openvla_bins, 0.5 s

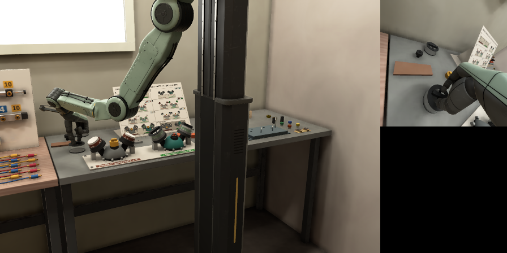R -548 63 1668, 0 96 27, 34 -26 90, 9, tips 20 36 149, 21 76 150, 8 53 90, -13 49 79. Base. Camera 568, 0 -96 -27

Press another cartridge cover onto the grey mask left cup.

128 131 129 128 128 128 0 127 129 128 129 123 128 128 128 128 128 128 128 128 128 128
